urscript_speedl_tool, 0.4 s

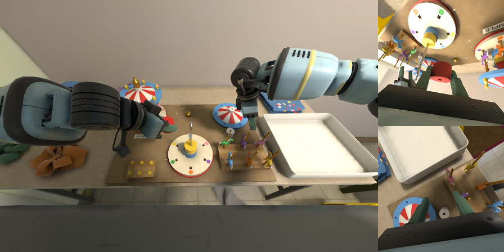R 257 386 334, 42 90 -14, -27 -2 -96, 59. L -68 314 258, 44 77 46, -74 1 68, 43. Base. Head 0 51. Camera 534, 0 78 62, 100 0 0

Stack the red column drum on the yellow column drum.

speedl(in_tool([-0.125, -0.020, 0.045, -0.70, 0.36, 1.17]), a=5) # right
rq_move(127) # right
speedl(in_tool([-0.154, -0.121, -0.040, 0.04, 0.01, 0.08]), a=5) # left
rq_move(185) # left
set_base([0.000, 0.000, 0.000])
set_head([0.00, 0.00])
